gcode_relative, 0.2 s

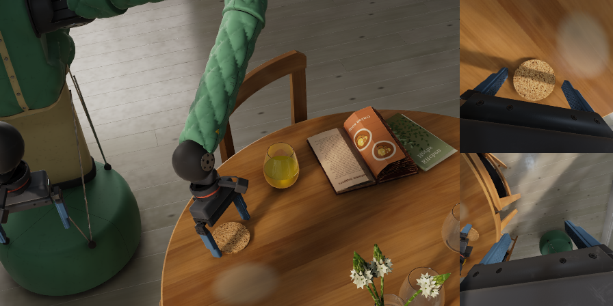R 826 135 983, 0 0 -100, 0 -100 0, 110. L 776 510 773, 24 24 -94, 71 -71 0, 110. Camera 1668 397 1866, -72 11 -69, 23 97 -9

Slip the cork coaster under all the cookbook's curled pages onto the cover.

T1 G91 G1 X0.0 Y-0.1 Z0.0
T2 G91 G1 X0.7 Y-0.3 Z-4.5
